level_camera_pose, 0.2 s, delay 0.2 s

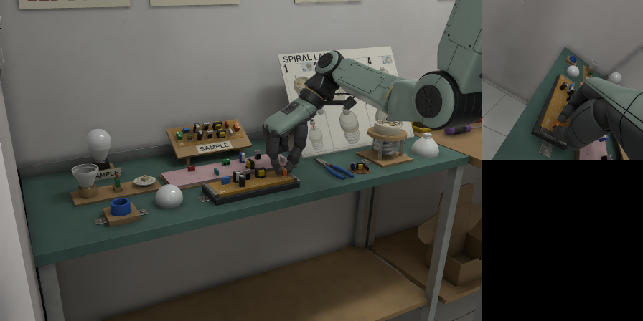R 104 429 1040, -4 100 -2, -93 -5 -36, 0, tips 20 43 148, 22 69 150, 8 54 75, -13 52 68. Base. Camera 472, 0 37 93, 100 -1 0
R526607510496600498407495464000t500500500i500500500m500500500r500500500 B500500500

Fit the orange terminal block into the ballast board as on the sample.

R526608510496600498407495464002t500498500i500502500r500499501
